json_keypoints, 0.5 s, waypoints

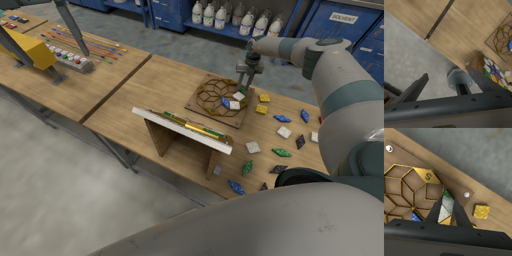R 696 -547 53, 0 0 -100, -41 -91 0, 36. L 621 174 469, 0 0 -100, 0 -100 0, 128. Base. Head -20 57. Camera 123 -25 735, 51 -19 -84, -34 -94 0
{"right": {"points": [696.4, -547.4, 173.5, 707.7, -521.6, 53.5, 684.5, -572.6, 53.4]}, "left": {"points": [621.5, 173.4, 589.3, 621.2, 99.5, 469.2, 621.2, 247.5, 469.4]}, "base": [0.0, 0.0, 0.000], "head": [-0.349, 0.994]}

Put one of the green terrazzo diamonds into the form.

{"right": {"points": [696.0, -547.2, 162.2, 710.6, -514.6, 42.3, 681.2, -579.4, 42.2]}, "left": {"points": [621.4, 173.5, 589.5, 621.0, 99.6, 469.5, 621.0, 247.6, 469.5]}, "base": [0.1, 0.0, 0.000], "head": [-0.348, 0.993]}
